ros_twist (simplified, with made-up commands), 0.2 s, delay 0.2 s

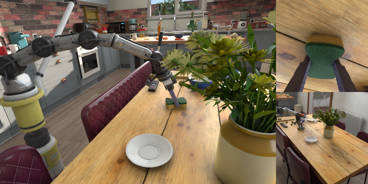R 683 245 22, 36 13 -92, -33 94 0, 44. Camera 758 -487 389, -32 87 -39, 95 32 -6

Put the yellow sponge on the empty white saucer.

twist: {linear: {x: 0.025, y: -0.091, z: 0.100}, angular: {x: 0.00, y: 0.00, z: 0.00}}
gripper: {position: 0.042}
